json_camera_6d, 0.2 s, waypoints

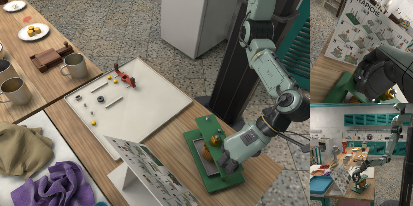R 257 201 700, 0 62 78, -92 30 -24, 17, tips 14 38 147, 32 76 149, 7 72 147, -13 51 67. Base. Camera 823, 0 -61 -79
{"arm": {"position": [0.257, 0.201, 0.700], "rotation": [0.381, 0.726, -0.573, -0.924, 0.297, -0.240], "gripper": 0.017, "thumb": [0.014, 0.038, 0.147], "index": [0.032, 0.076, 0.149], "middle": [0.007, 0.072, 0.147], "ring": [-0.013, 0.051, 0.067]}, "base": [0.000, 0.000, 0.000]}

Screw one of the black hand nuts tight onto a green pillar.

{"arm": {"position": [0.258, 0.205, 0.696], "rotation": [0.379, 0.724, -0.576, -0.925, 0.296, -0.236], "gripper": 0.002, "thumb": [0.033, 0.075, 0.130], "index": [0.027, 0.055, 0.141], "middle": [0.007, 0.059, 0.141], "ring": [-0.013, 0.051, 0.067]}, "base": [0.000, 0.000, 0.001]}
